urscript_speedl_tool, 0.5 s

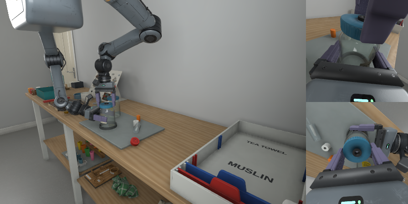R -259 269 926, 0 100 -1, -100 0 4, 74. L -252 342 925, 97 17 -20, -20 0 -98, 86. Camera 416, 0 27 96, 100 0 0

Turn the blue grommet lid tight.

speedl(in_tool([0.000, 0.000, -0.003, 0.00, 0.00, -0.28]), a=5) # right
rq_move(20) # right
speedl(in_tool([0.000, 0.000, 0.000, 0.00, 0.00, 0.00]), a=5) # left
rq_move(65) # left
